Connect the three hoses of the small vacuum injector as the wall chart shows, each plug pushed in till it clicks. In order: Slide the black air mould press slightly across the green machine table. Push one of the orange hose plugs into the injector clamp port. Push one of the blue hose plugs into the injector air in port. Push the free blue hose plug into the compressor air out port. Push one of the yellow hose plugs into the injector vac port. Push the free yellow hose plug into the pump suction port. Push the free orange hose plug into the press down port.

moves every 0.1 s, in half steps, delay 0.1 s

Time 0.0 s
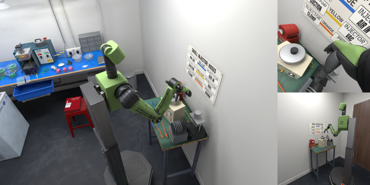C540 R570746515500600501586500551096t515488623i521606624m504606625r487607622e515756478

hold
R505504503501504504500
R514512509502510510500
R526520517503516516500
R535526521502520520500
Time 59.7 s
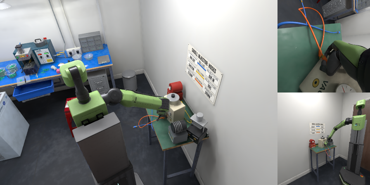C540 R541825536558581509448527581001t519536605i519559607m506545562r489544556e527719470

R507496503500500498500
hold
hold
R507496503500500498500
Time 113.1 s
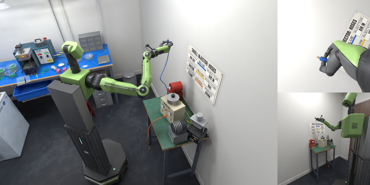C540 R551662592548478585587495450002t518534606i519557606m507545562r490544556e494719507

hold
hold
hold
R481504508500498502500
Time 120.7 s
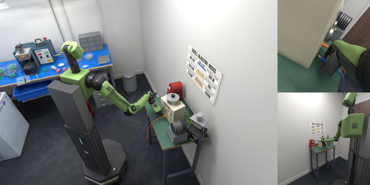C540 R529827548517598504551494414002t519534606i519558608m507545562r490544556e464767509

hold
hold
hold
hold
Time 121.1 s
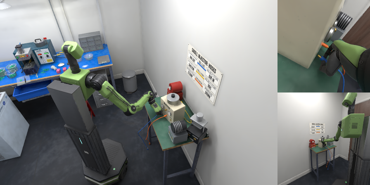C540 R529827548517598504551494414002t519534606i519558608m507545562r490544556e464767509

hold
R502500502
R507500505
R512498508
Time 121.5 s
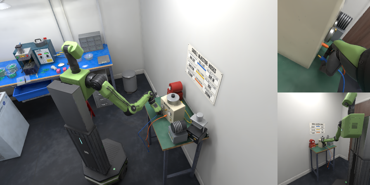C540 R529827548517598504551495414002t519534606i519558608m507545562r490544556e464767509

R512500508500500502500
R509500506
Rt501511495i502489493
Rt502513493i503486491
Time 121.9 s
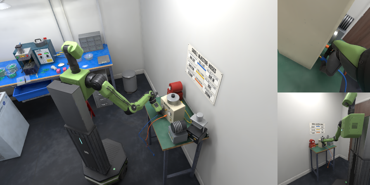C540 R531827549516599504551495414002t518534606i519558608m507545562r490544556e465767511

Rt502516492i503484490
Rt503518490i504483488
Rt503520488i504481486
Rt504522487i505479484
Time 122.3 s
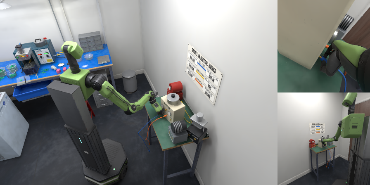C540 R531827549517599504551495414002t518534606i519558608m507545562r490544556e465767511

Ri505479484
hold
hold
hold
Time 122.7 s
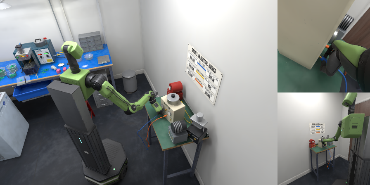C540 R531827549517599504551495414002t518534606i518558608m507545562r490544556e465767511

hold
hold
hold
hold
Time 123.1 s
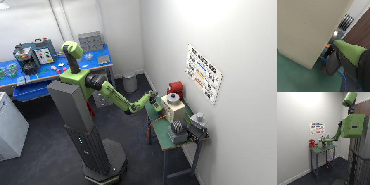C540 R531827549517599504551495414002t518534606i518558608m507545562r490544556e465767511

hold
R500500500
R497500497
R495500495
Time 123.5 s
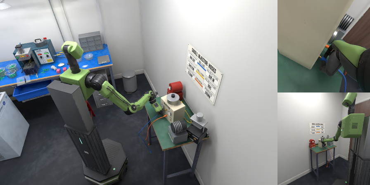C540 R531827549517598505551495414002t518534606i518558608m507545562r490544556e465767511

R493500495500500500500t503520488i505481485
R495502495t502518490i504482487
R497504497500500500500t501513493i503486490m500501499r500500499
R500504498t501509496i502490494
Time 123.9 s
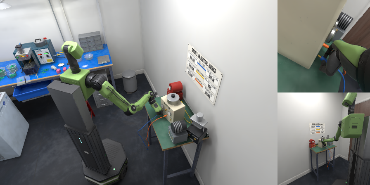C540 R530827548517598504551495414002t519534606i519558608m507545562r490544556e465767509

hold
Rm500499501
hold
hold
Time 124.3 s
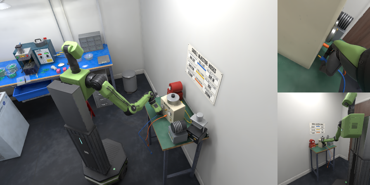C540 R530828548517598504551495414003t519534606i518558608m507545562r490544555e465767509

hold
hold
hold
hold
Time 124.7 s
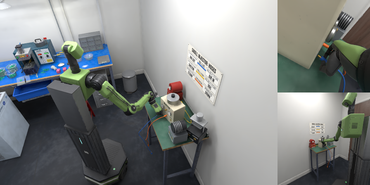C540 R530828548517598504551495414002t519534606i518558608m507545562r490544555e465767509

hold
hold
hold
hold
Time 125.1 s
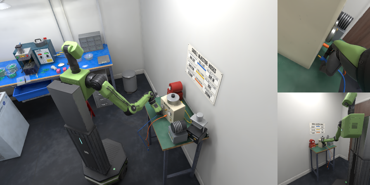C540 R530828548517598504551495414002t519534606i518558608m507545562r490544555e465767509

hold
hold
hold
R502498500
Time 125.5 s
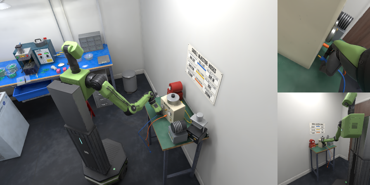C540 R530828548517598504551495414002t519534606i518558608m507545562r490544555e465767509

R507498503
R511498506
R509500506
R505498505502500500500t501511495i503488492r500500501
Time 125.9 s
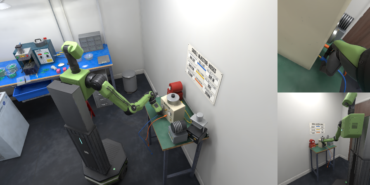C540 R531828548517599504551495414002t518534606i518558608m507545562r490544555e465767511

R505498505t502513494i503486491
Rt502515492i504484489
Rt502518490i504482487
Rt503520488i505481485
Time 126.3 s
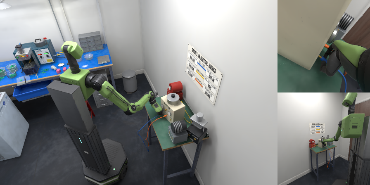C540 R531828548517598504551495414002t518534606i518558608m507545562r490544556e465767511

Rt503522487i505479484
hold
hold
hold
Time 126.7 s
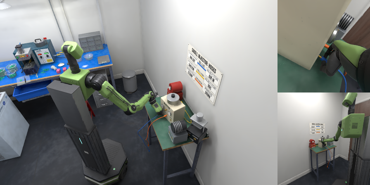C540 R531828548517598504551495414002t517535606i518558608m507545562r490544556e465767511

hold
hold
hold
hold
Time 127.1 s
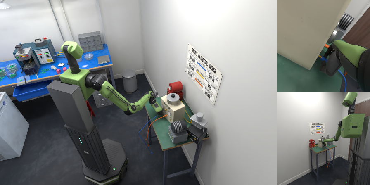C540 R531828548517598504551495414002t517535606i518558608m507545562r490544556e465767511

hold
hold
R502498502
R498498500
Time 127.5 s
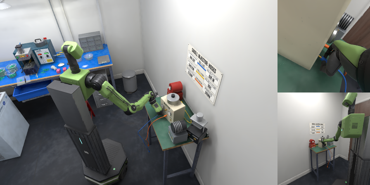C540 R531828548517598504551495414002t517535606i518558608m507545562r490544556e465767511

R496500499500500500500
R493500497
R494496499t503518490i504482486r500500499
R496494501498500500500t502513493i503485490m500501499
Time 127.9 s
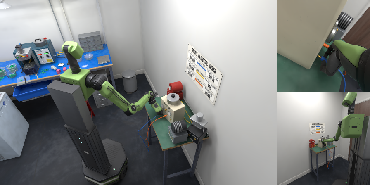C540 R530827548518598504551495414002t518535606i518558608m507545562r490544556e465767510

R497494503t502509496i502489493
R497496503
R498498502500500500500t501509496
hold
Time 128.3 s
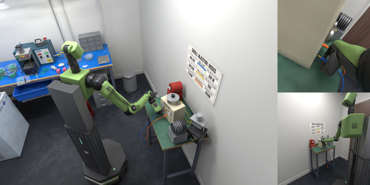C540 R529826549517598504551494414003t519534606i518558608m507546562r490544555e465767509

hold
hold
hold
Rm500499501r500500501
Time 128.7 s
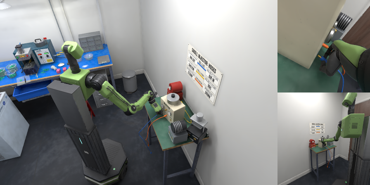C540 R529826549517598504551495414003t518534606i518558608m507546562r490544555e465767509

hold
hold
hold
hold
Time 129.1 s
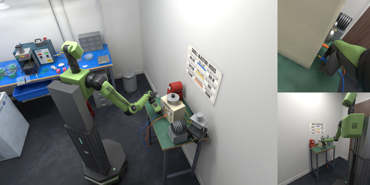C540 R529826549517598504551495414002t518534606i518558607m507545562r490544556e465767509

hold
hold
hold
hold
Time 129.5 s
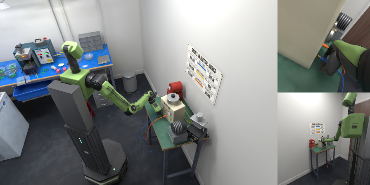C540 R529826549517598504551495414002t518534606i518558607m507545562r490544556e465767509

hold
hold
R500498502
R503498503
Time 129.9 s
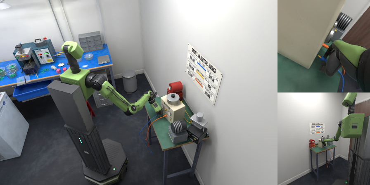C540 R529826549517598504551495414002t518534606i518557607m507545562r490544556e465767509

R508498507
R512498508502500500500
hold
R505498505t502511495
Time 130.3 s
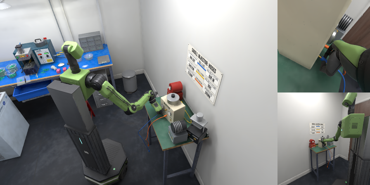C540 R530826549517598504550495414002t517534606i518558607m507545562r490544556e465767511

R505498505500498500500t502513493i503486491
Rt503516492i504484489
Rt503518490i504483487
Rt503520489i504481486
